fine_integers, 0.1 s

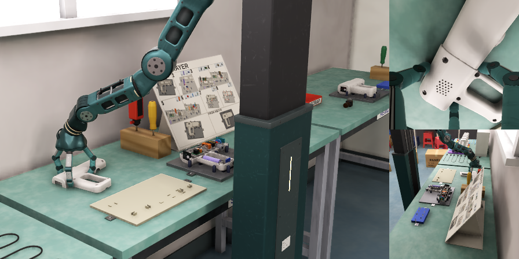R 477 213 18, 0 0 -100, -98 -18 0, 90, tips 0 -53 152, 45 26 152, -47 27 153. Base. Camera -803 1207 674, 59 -75 -30, -78 -62 0
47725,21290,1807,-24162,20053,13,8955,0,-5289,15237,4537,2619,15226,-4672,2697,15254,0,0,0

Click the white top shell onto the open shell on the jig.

47659,21240,3198,-23384,20827,-16,7489,0,-3333,14941,1682,1003,14534,-1840,1094,14673,-1,0,-1
